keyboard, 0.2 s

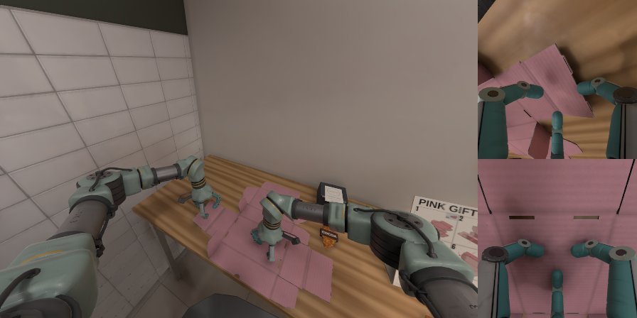R 113 624 352, 0 100 0, -86 0 -50, 45, tips 0 -31 133, 27 15 133, -26 15 133. L -140 592 500, 17 98 -9, -85 19 48, 53, tips 0 41 135, 27 -16 133, -27 -16 133. Base. Camera 1427, 0 52 85, 100 0 0

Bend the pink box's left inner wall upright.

R> z3 L> d16 r16 s10 x13 index -8 4 0 middle 8 4 0
